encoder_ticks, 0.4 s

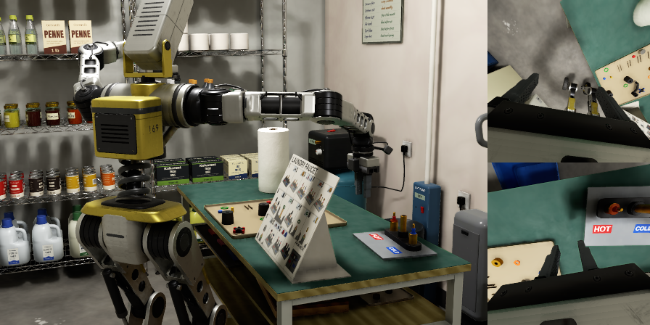R joints 92 75 -111 74 -85 70 39, 418 -542 127, 1 -2 -100, -66 -75 0, 35. L joints 125 38 -113 71 -64 99 -149, 511 264 410, 0 0 -100, 2 -100 0, 110. Torso joints 390. Base. Camera -1358 -988 581, 88 43 -19, 44 -90 -2
3092,2906,782,2887,1083,2850,2487,35,3473,2475,763,2856,1318,3172,355,110,390,0,0,2048

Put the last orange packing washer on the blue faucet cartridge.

3064,2801,775,2953,1059,2810,2706,35,3473,2475,763,2855,1318,3173,355,110,389,0,0,2048
